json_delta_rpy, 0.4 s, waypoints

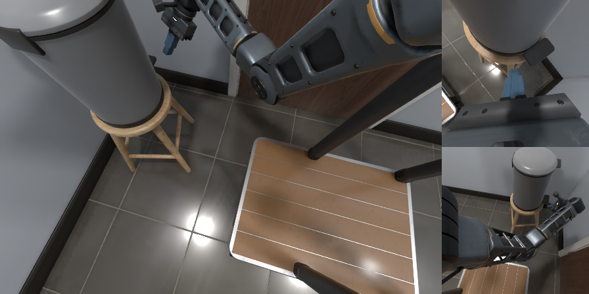R 760 -315 544, 44 39 -81, 85 -47 23, 0. Camera 439 161 1029, 10 -35 -93, -96 -27 0

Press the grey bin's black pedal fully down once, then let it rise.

{"arm": {"position": {"x": 75.1, "y": -24.4, "z": -0.9}, "rotation": {"roll": 8.7, "pitch": 6.7, "yaw": -10.5}}}
